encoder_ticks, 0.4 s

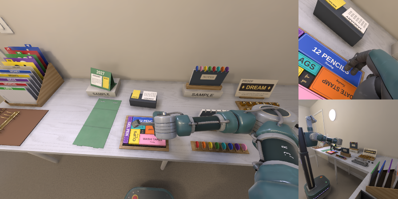R joints 72 38 -96 133 31 -89 97, 415 -16 67, -1 4 -100, 100 2 -1, 66, tips 15 5 124, 24 85 126, 6 85 126, -10 40 61, -22 40 54. Torso joints 633. Base. Camera 132 1 593, 67 4 -74, 6 -100 0
2868,2479,954,3560,2401,1033,3156,66,15,5,124,24,85,126,6,85,126,-10,40,61,-22,40,54,633,0,0,2048

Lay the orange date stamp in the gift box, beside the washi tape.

2963,2479,1042,3600,2557,972,3139,75,15,1,124,23,92,126,6,92,125,-10,40,64,-22,39,58,634,0,0,2048
